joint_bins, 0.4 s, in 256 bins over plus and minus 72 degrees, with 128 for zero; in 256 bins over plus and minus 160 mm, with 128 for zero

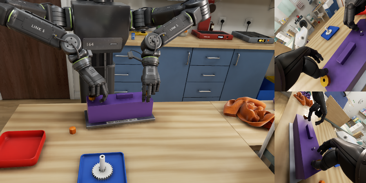R joints 114 44 -124 123 65 -38 50, 469 -85 105, 0 0 -100, 75 66 0, 32, tips 19 17 105, 20 62 105, 5 62 105, -8 34 55, -18 33 50. L joints 114 38 -124 120 57 -51 81, 503 90 106, 0 0 -100, -96 28 0, 28, tips 17 -21 104, 20 -62 105, 5 -62 105, -8 -34 55, -18 -33 50. Torso joints 713. Base. Camera 1121 -180 481, -83 32 -47, 32 94 7

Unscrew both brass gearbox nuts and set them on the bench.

130 135 125 132 127 128 125 114 125 127 128 128 128 128 128 128 128 128 128 128 128 128 128 130 134 127 135 125 127 128 98 126 131 128 128 128 128 128 128 128 128 128 128 128 128 128 128 128 128 128
